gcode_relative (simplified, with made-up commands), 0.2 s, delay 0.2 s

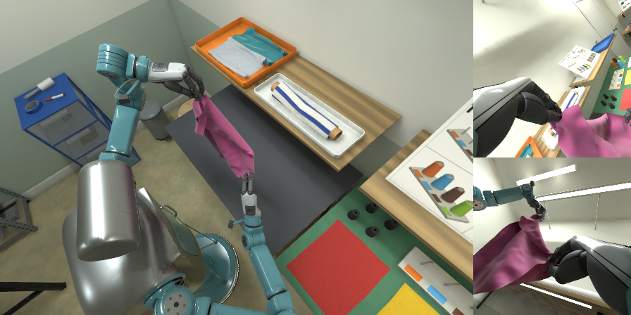R 457 -35 335, 63 77 -4, 5 2 100, 0, tips 14 51 120, 22 53 124, 4 57 126. L 441 137 630, 38 -28 -88, -72 51 -47, 0, tips 12 -41 125, 22 -47 125, 3 -50 127. Base. Camera 299 -342 1073, 20 47 -86, 80 -59 -13

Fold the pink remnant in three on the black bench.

T1 G91 G1 X-1.0 Y-6.6 Z-11.4 A-1.2 B4.9 C-2.3 S0.0
T2 G91 G1 X4.0 Y3.7 Z-18.9 A0.1 B0.3 C2.5 S0.0
